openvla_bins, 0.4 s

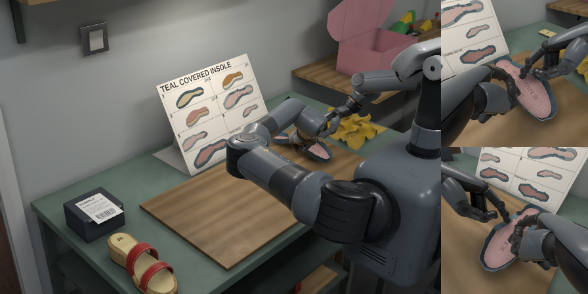R 352 -14 1692, -14 99 4, -89 -14 43, 0, tips 35 77 94, 30 112 120, 6 40 64, -13 38 59. L 293 14 1635, 43 67 61, 55 34 -76, 0, tips 35 -78 95, 29 -110 121, 6 -40 65, -13 -38 59. Base. Camera 887, 1 -87 -50

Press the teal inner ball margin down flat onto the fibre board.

128 128 128 128 128 128 0 128 128 128 128 127 128 128 128 128 128 128 128 126 121 124 128 128 128 0 128 128 128 128 127 127 128 128 128 128 128 128 128 128 128
